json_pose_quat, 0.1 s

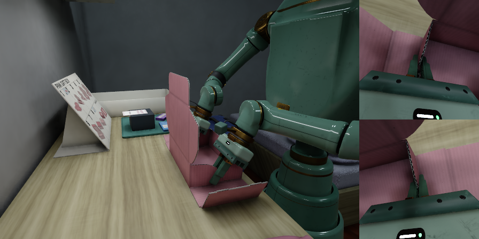R 458 -123 18, 47 1 -88, 0 -100 0, 2. L 454 119 22, 55 0 -83, 2 -100 1, 9. Base. Camera 672 586 355, -25 -92 -30, -97 26 -1
{"right": {"position": [0.458, -0.123, 0.018], "rotation": [0.003, -0.970, -0.002, -0.243], "gripper": 0.002}, "left": {"position": [0.454, 0.119, 0.022], "rotation": [0.000, 0.957, 0.009, 0.289], "gripper": 0.009}, "base": [0.000, 0.000, 0.000]}

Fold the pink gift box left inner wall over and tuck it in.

{"right": {"position": [0.457, -0.122, 0.012], "rotation": [0.005, -0.970, -0.002, -0.242], "gripper": 0.000}, "left": {"position": [0.456, 0.120, 0.020], "rotation": [-0.002, 0.954, 0.009, 0.301], "gripper": 0.010}}
